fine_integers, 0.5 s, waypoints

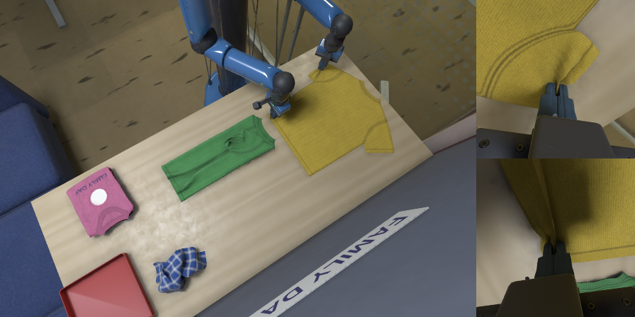R 373 -75 15, 0 0 -100, 100 2 0, 4. L 285 228 15, 0 0 -100, -84 -55 0, 4. Base. Camera 714 -448 993, -25 15 -96, 51 86 0
37285,-7490,1461,22022,22374,26,401,28544,22793,1489,27630,-14885,58,404,0,0,0

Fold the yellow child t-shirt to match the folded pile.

34980,-7501,1676,22097,22260,-90,0,26282,23107,1749,27641,-14892,-53,526,1,-1,1
